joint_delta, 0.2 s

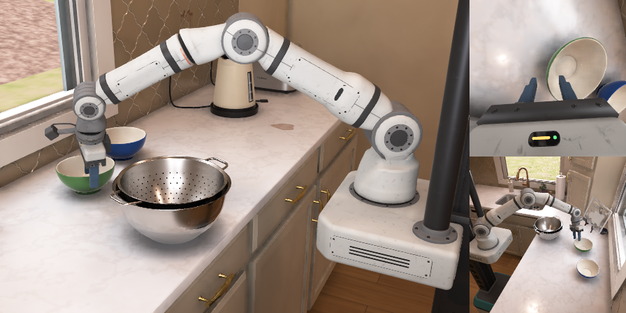R joints -26 54 65 -20 56 -14, 727 262 69, 23 -20 -95, 73 -61 30, 45. Torso joints 563. Camera -133 1269 654, 39 -84 -38, -90 -43 1

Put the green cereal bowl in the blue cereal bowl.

R501502500500498500500
